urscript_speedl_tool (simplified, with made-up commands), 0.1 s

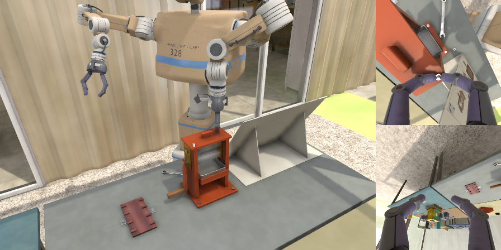R -449 451 1143, -18 84 -50, 97 7 -23, 54, tips 0 -35 146, 0 35 146. L 89 534 919, 0 100 -1, 10 1 99, 7, tips 0 12 130, 0 -11 131. Base. Camera 788, -2 49 87, 100 5 0

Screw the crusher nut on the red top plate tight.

right: speedl(in_tool([0.001, -0.003, 0.001, 0.00, 0.00, 0.00]), a=5)
right: rq_move(145)
right: set_thumb([0.000, 0.000, 0.000])
right: set_index([0.000, 0.000, 0.000])
left: speedl(in_tool([0.000, 0.000, 0.000, 0.00, 0.00, 0.00]), a=5)
left: rq_move(227)
left: set_thumb([0.000, 0.023, 0.000])
left: set_index([0.000, -0.020, 0.001])
set_base([0.000, 0.000, 0.00])
